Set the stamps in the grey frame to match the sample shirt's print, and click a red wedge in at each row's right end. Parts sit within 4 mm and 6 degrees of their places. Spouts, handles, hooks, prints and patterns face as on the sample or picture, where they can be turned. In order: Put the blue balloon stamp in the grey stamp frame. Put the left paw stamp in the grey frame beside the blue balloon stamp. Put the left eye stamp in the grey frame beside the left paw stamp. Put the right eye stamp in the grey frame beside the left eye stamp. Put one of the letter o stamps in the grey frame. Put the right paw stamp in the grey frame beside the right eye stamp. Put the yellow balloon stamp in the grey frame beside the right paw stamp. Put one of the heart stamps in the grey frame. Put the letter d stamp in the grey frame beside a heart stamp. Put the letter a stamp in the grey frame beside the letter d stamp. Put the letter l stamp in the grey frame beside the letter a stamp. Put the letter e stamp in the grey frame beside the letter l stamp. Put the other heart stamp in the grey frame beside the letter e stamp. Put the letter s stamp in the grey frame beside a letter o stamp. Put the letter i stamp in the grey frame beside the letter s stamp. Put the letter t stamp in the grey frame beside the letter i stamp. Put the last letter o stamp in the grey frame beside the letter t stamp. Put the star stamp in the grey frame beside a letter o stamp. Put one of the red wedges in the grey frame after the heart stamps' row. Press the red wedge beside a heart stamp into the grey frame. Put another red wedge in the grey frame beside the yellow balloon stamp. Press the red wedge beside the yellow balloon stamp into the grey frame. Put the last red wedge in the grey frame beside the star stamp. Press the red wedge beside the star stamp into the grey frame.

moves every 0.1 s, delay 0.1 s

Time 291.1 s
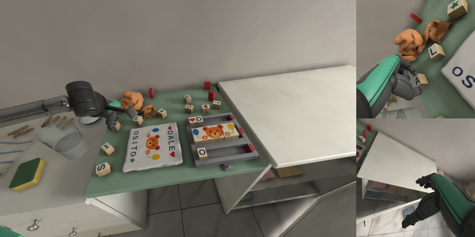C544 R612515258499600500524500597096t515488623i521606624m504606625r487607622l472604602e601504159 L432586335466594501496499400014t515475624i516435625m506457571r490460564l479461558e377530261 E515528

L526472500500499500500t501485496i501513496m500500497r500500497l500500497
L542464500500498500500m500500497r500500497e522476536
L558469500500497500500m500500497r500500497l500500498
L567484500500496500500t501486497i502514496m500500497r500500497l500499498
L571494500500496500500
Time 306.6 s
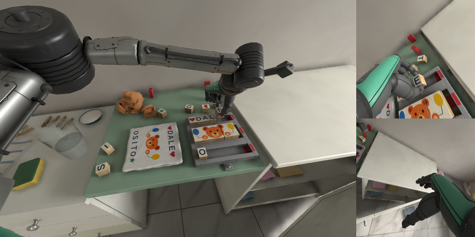C544 R612515258499600500524500597096t515488623i521606624m504606625r487607622l472604602e601504159 L530576336499600499513499401014t515474624i516435625m507455563r490458556l478458551e450512302 E515528

hold
L500505500501499501500
L500510501502498502500
L500513501
L500511500
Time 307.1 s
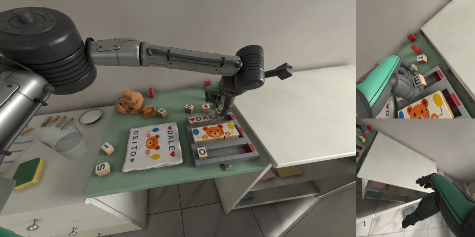C544 R612515258499600500524500597096t515488623i521606624m504606625r487607622l472604602e601504159 L531578336498600500515501401014t515474624i516435625m507455563r490458556l478458551e451513302 E515528

L500510500
L500508500
L499507500
L499506499
L498504499
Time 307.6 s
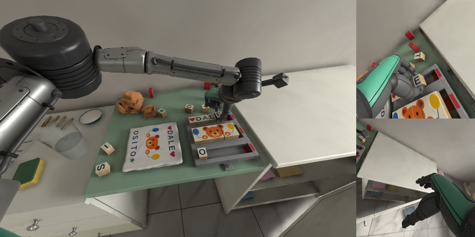C544 R612515258499600500524500597096t515488623i521606624m504606625r487607622l472604602e601504159 L530583337498600501515501401014t515474624i516435625m507455563r490458556l478458551e452516302 E515528

L497502500
L498500500
hold
hold
hold
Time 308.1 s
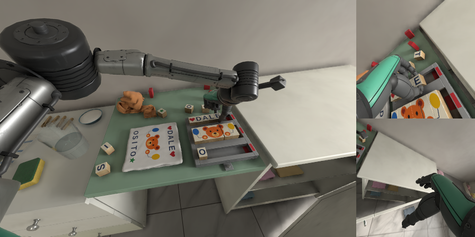C544 R612515258499600500524500597096t515488623i521606624m504606625r487607622l472604602e601504159 L530584336498600501515501401014t516474624i516435625m507455563r490458556l478458551e451516303 E515528

Lt501489498i501510498r500499500
Lt500496499i500504499r500499500
L501499500t500501500i500499500r500501500
Lt500502500r500501500
Lt500502500i500498500
L499499500t500502500i500498500
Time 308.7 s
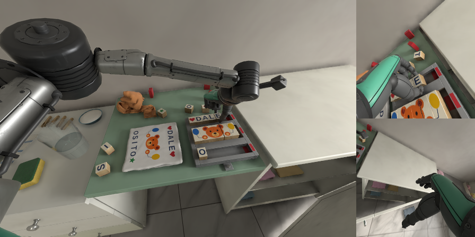C544 R612515258499600500524500597096t515488623i521606624m504606625r487607622l472604602e601504159 L530584336498600501515501401017t515476624i515433625m507455563r490458556l478458551e451516303 E515528

L499493500t500504500i500494500m500500502r500500501l500501501
L499485500500502500500m500501506r500501504l501503503
L499480502500507500500t500502500l500501504e491490498
L497481504500514500500m500500506r500501507l501502504e484489498
L495487508500524500500m500500506l501501506e473493499
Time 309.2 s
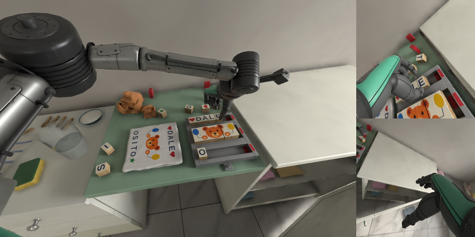C544 R612516258499600500524500597096t515488623i521606624m504606625r487607622l472604602e601504159 L530578338498600501506501400023t515480624i515427625m507456569r490459560l478460554e448514302 E515528

L493496512500533500500r500500504l501501504e464501500
L492499515499539499500r500500502l500500503
L492499516499542499500r500500502
L492499515499543499500m500500501l500500501
L492499515500543499500
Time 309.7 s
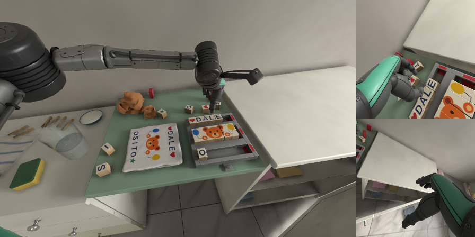C544 R612516258499600500524500597096t515488623i521606624m504606625r487607622l472604602e601504159 L527577343499600500450500413023t515480624i515427626m507456573r490460565l478461559e433516302 E515528

L492500515499543499500
L492500516499542500500
L492500516499541500500
L493501514500539500500e510520504
L494506510500531499500e514517505
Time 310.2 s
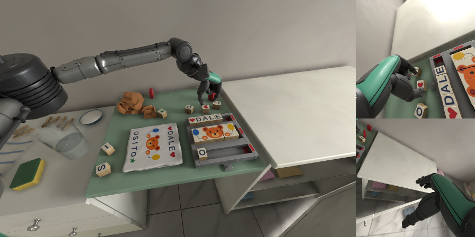C544 R612516258499600500524500597096t515488623i521606624m504606625r487607622l472604602e601504159 L522577352500600499404499473023t515480624i515427626m507456574r490460566l478461559e428528303 E515528

L497511507500522499500e513513503
L498512504500512500500e509510502
L499510501
hold
L500502500
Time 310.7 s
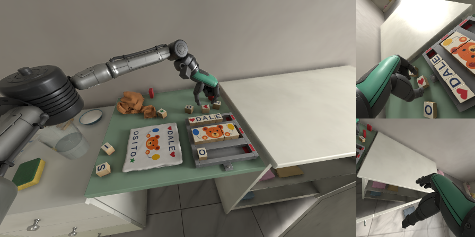C544 R612515258499600500524500597096t515488623i521606624m504606625r487607622l472604602e601504159 L522581353500600499400500494023t515480624i515427626m507456574r490460566l478461559e431532304 E515528

hold
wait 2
L500506499500501500500t500496501i500505500
L500512499
L500514499t500496500i500505500
L500510500t500495500i500506500
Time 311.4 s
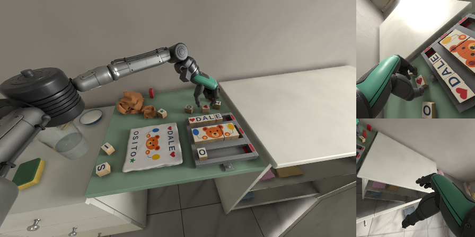C544 R612515258499600500524500597096t515488623i521606624m504606625r487607622l472604602e601504159 L522585353500600499400500495018t515477625i515431626m507456574r490460566l478461559e432534304 E515528

L500505500t500495500i500505500
Lt500499500i500503500
Lt500496499i500505499m500500499
L500499500t500490497i501511497m500500497r500500497l501499498
L500493499500498500500t501485496i502515495
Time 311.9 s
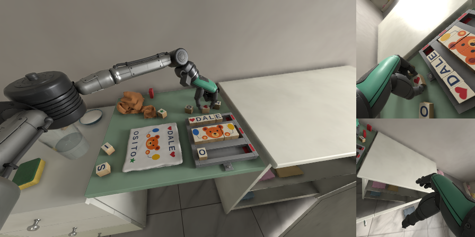C544 R612515258499600500524500597096t515488623i521606624m504606625r487607622l472604602e601504159 L522586353500600499400500495014t515474624i515434626m507456573r490460565l478461559e432534304 E515528

L502483498500493500500m500500497r500500497l501499497
L505470494500483500500t501485496i502515496m500500497r500500497l501500498
L509462490500473500500m500500497l500500498e489467496
L512470486500465500500m500500497r500500497l500500498e492462495
L513484485500460500500
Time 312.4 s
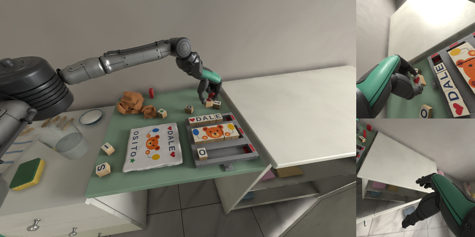C544 R612515258499600500524500597096t515488623i521606624m504606625r487607622l472604602e601504159 L524575351500600499405499468013t515474624i515434626m507456569r490460561l479460556e429527303 E515528

L514496484500456500500m500500497r500499497l500499498
L515498485500455500500
L515499485500454500500m500500497r500499497l500499498
L515500485500454500500e538479498
L515500484500455500500m500499498r500499498l500499498
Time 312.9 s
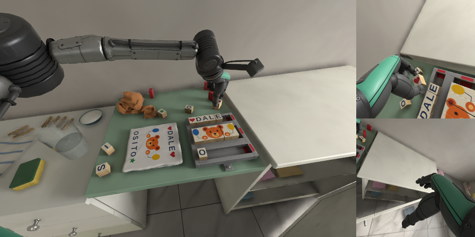C544 R612516258499600500524500597096t515488623i521606624m504606625r487607622l472604602e601504159 L531573342500600499459499409013t515473624i515434626m507456565r490459557l478459552e438511302 E515528

L514499485500457500500
L511503487500465500500
L508506491500474500500
L504509495500485500500e519502498
L501509498500493500500e510501499
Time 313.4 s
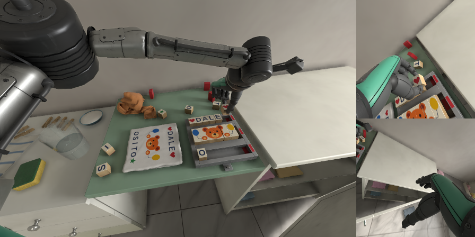C544 R612516258499600500524500597096t515488623i521606624m504606625r487607622l472604602e601504159 L536575338500600500510500401014t515473624i515434626m507455563r490458556l478458551e454510301 E515528

L500506500
hold
hold
hold
hold
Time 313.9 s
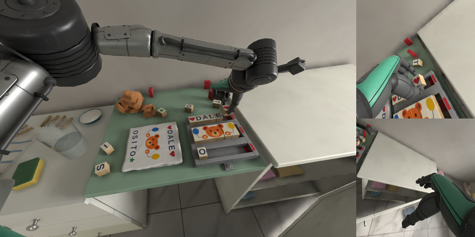C544 R612515258499600500524500597096t515488623i521606624m504606625r487607622l472604602e601504159 L536576337500600500513500401014t515473624i515434626m507455563r490458556l478458551e456509300 E515528

hold
L500505500500500501500
L501510500
L501513500500499501500
L500511500
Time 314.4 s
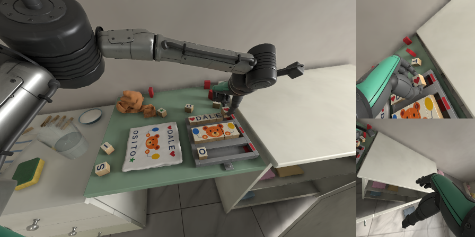C544 R612515258499600500524500597096t515488623i521606624m504606625r487607622l472604602e601504159 L537579337499600500514500401014t515473624i515434626m507455563r490458556l478458551e457510300 E515528

L499510500
L499508500
L499507500
L499506500
L498504500
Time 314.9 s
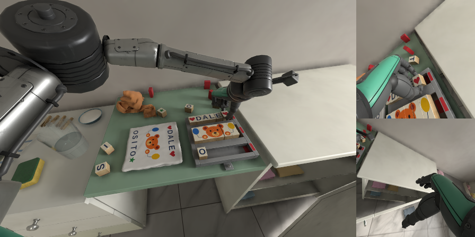C544 R612515258499600500524500597096t515488623i521606624m504606625r487607622l472604602e601504159 L536583337499600500514500401014t515473624i515434626m507455563r490458556l478458551e458512301 E515528

L498502500
L498500499
hold
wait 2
Lt500493498i501508498
L501499500t500499500i500500501
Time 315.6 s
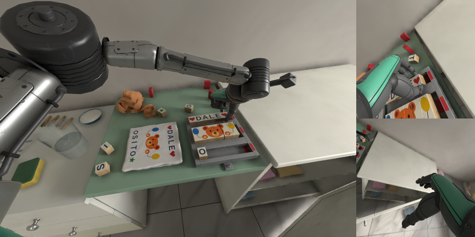C544 R612515258499600500524500597096t515488623i521606624m504606625r487607622l472604602e601504159 L536584337499600500514500401014t515474624i515434626m507455563r490458556l478458551e457513301 E515528

Lt500501500i500499500
Lt500501500i500498500
Lt500502500i500498499
L500499500t500503500i500498500
L499492500t500506500i500494500m500501504r500500503l501502502
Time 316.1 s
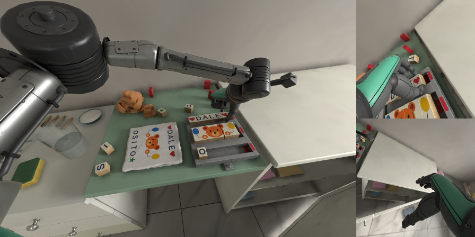C544 R612515258499600500524500597096t515488623i521606624m504606625r487607622l472604602e601504159 L536584337499600500514500401018t515476624i515431626m507455563r490458556l478458551e457513301 E515528

L497485499500501500500t500504500i500495500m500500506r500501504l500501502
L489480496501504499500m499500506r500503505l501502506e482485498
L478481493500509498500m499500506r500501506l500500504
L461487488500515496500m499501505l500501502
L446496483499519494500m500500502r500499503l500500502
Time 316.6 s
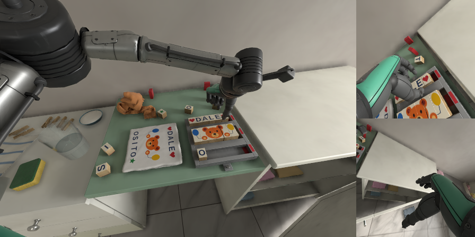C544 R612516258499600500524500597096t515488623i521606624m504606625r487607622l472604602e600504159 L528577335501600500503500400024t515480624i515426626m506456572r490460563l478460556e444508301 E515528

L437500479499522493500i500501500m500500502r500500502e407501485
L434500477498524494500r500500502
L434499474498525494500l500500502
L434500473497525494500m500500501
L434500473497525494500
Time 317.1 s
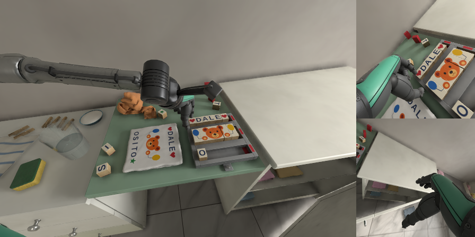C544 R613516258499600500524500597096t515488623i521606624m504606625r487607622l472604602e601504159 L500577324511599496467500406024t515480624i515426626m506456574r490459566l478460559e407512291 E515528

L434500473496524494500l501501501
L435500471495524495500
L435501470495524496500
L435501468494525496500e477546425
L435501467494525496500
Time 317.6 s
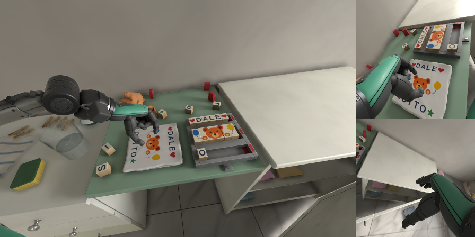C544 R613516258499600500524500597096t515488623i521606624m504606625r487607622l472604602e601504159 L465577308517597482429499430024t515480624i515426626m506457574r490460566l479461560e373537247 E515528

L438500467493525495500
L441501468493524497500
L453506474494519498500
L467510481495514499500e502510483
L482512490
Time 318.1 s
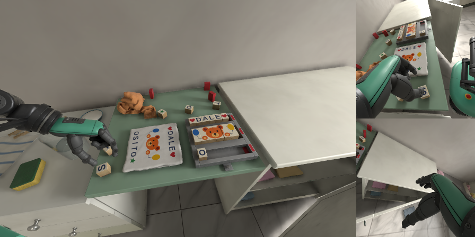C544 R612516258499600500524500597096t515488623i521606624m504606625r487607622l472604602e601504159 L440578293515594469409501458024t515480624i515426626m506457574r490460566l479461560e373549227 E515528

L492510496
L497506499499501501500
hold
L500500500
hold
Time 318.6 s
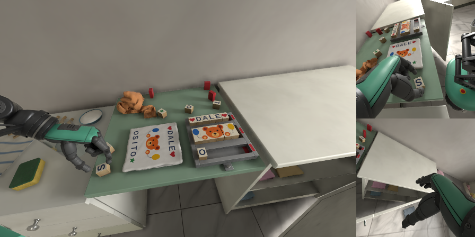C544 R612515258499600500524500597096t515488623i521606624m504606625r487607622l472604602e601504159 L438581291514594467408500461024t515480624i515426626m506457574r490460566l479461560e373549226 E515528

hold
hold
L500506499t500497500i500504500
L500512499t500495500i500506500
L500514499i500506500
L499510500t500496500i500507500
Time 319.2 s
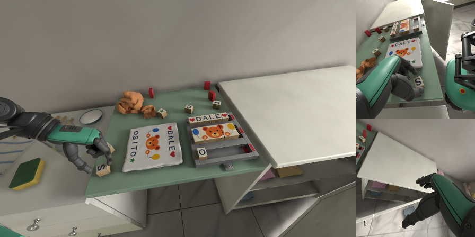C544 R612515258499600500524500597096t515488623i521606624m504606625r487607622l472604602e601504159 L438583291513593467408499461021t515478624i515429626m506457574r490460566l479461560e373549225 E515528

L499506500t500496500i500507500
Lt500496500i500507500
Lt500497499i500505498l500500499
L501499500t501491498i502509497m500500498r500500498l500500498
L504493501500502500500t501485496i502514495m500500497r500500497l501500497
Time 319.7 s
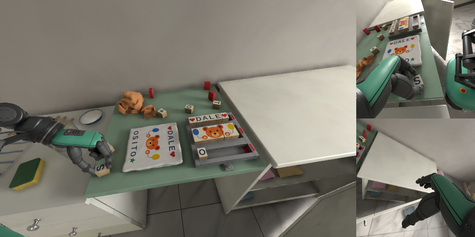C544 R612515258499600500524500597096t515488623i521606624m504606625r487607622l472604602e601504159 L438586291513593467408499460015t515476624i515435626m506456574r490460566l479461560e373549225 E515528

L510484501500506500500
L524471503500515500500t501484496i502514496m500500497r500500497l501500497
L540465504500525499500m500500497r500500497
L553471507500534499500m500500497l500500497
L560484508500538500500m500500497r499500497
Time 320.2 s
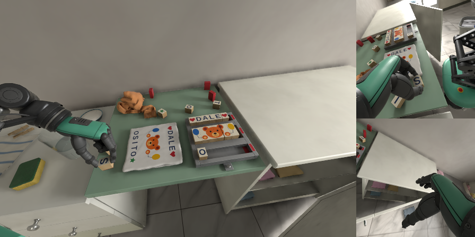C544 R612515258499600500524500597096t515488623i521606624m504606625r487607622l472604602e601504159 L446576292507594465402500479014t515475624i515435625m506456570r491460562l480461556e372542239 E515528

L564494507500541500500
L566499506500542500500m500500497r500499497l500499498
L567500506500543499500e574462582
Re500500499 L568501506501543499500m500500497r500499498e586474570
L568500506501543499500e594485557
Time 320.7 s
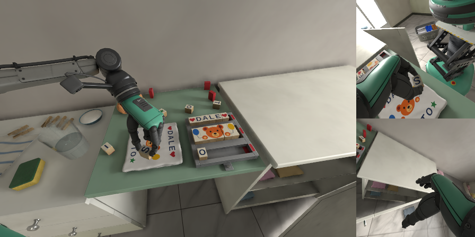C544 R612515258499600500524500597096t515488623i521606624m504606625r487607622l472604602e601504159 L479572296481593470416500553014t515475624i515435625m506456566r490459558l479460552e403515290 E515528

L567500504500543499500m500499498r499499498l500499499e598495543
L564500503500542500500e600502529
L560501503500540500500e596507515
L549503503500532500500e577507503
L534506502500523500500m500500499r500499499l500499499e556506497
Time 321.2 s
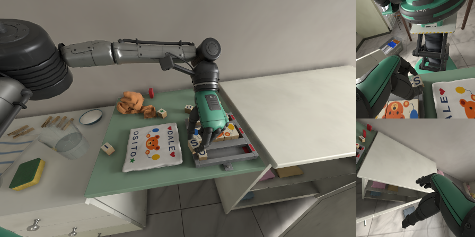C544 R612516258499600500524500597096t515488623i521606624m504606625r487607622l472604602e601504159 L508573299467593487466501594014t515475624i515435625m506455563r490458556l478459551e442516303 E515528

L518508501501512500500e530506497
L507509500501505499500e512504499
L501506500e502504501
Le498500500
hold
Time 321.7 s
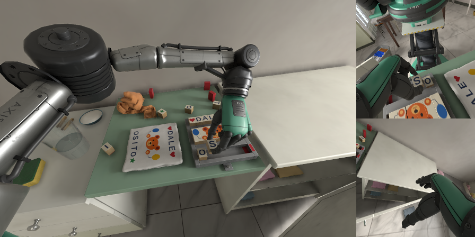C544 R612516258499600500524500597096t515488623i521606624m504606625r487607622l472604602e601504159 L517576300465594495487501599014t515475624i515435625m506455562r490457556l478458550e457519302 E515528

hold
hold
L499506499501499500500
L498511498501499499500
L499513498
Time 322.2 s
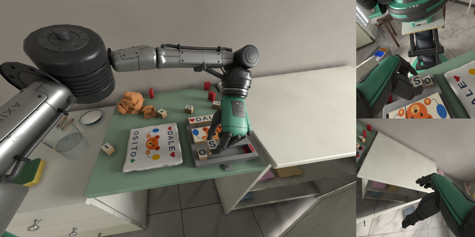C544 R612516258499600500524500597096t515488623i521606624m504606625r487607622l472604602e601504159 L517577300466594495486500599014t515475624i515435625m506455562r490457556l478458550e457519302 E515528

L500511499
L500509500
L500508500
L499507500
L498506500
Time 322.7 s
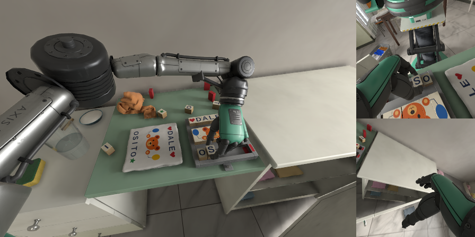C544 R612516258499600500524500597096t515488623i521606624m504606625r487607622l472604602e601504159 L517583300466594495486500599014t515475624i515435625m506455562r490457556l478458550e456521303 E515528

L497504500t503485497
L497502500
hold
hold
hold
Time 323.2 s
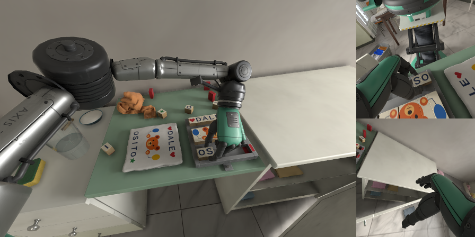C544 R612516258499600500524500597096t515488623i521606624m504606625r487607622l472604602e601504159 L516585300467594495486500599014t515474624i515435625m506455562r490457556l478458550e456522303 E515528

Lt501493498i501507498
L500499500t500500499i500501500
Lt500501500i500499500
Lt500501500i500498500
Lt500502501i500498500
L500499499t500502500i500497500
L500492499t500505500i500494500m500501504r500500503l500501503
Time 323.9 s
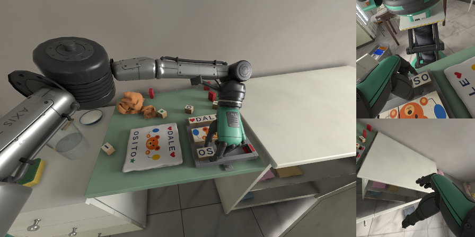C544 R612516258499600500524500597096t515488623i521606624m504606625r487607622l472604602e601504159 L516584300466594495486500599018t515477624i515432626m506455562r490457556l478458550e456522303 E515528

L497485500500499500500t500503500m500501506r500501504
L487480502500496499500r500502507l501502506e482486500
L474481503501493498500m500500506r500501504l501501503
L456487506501488498500m500500506
L441495507500484497500r500500502l501501503e428495495
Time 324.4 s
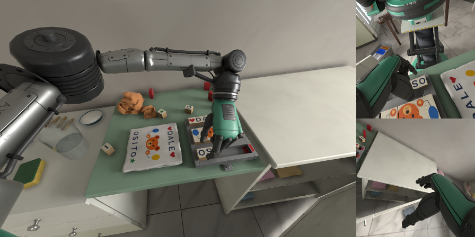C544 R612516258499600500524500597096t515488623i521606624m504606625r487607622l472604602e601504159 L509577301468595494479499598024t515481625i515426626m506456570r490459562l478460556e443517303 E515528

L431499509500481496500m500500503e418496486
L428500509501480496500r500500502e418500477
L427499509502480497500r500500502l500500502e420506468
L427499509502480497500e427508461
L427500509501480497500e434512455
